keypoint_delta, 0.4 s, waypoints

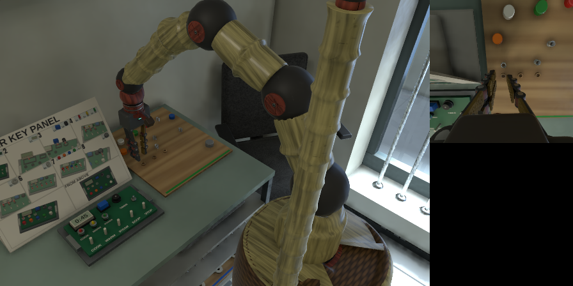R -240 878 1026, 0 100 -2, 68 1 73, 25. Base. Camera 946, 1 63 78, 100 -2 0

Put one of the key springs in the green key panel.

R486504521498501502500501501 B500500500
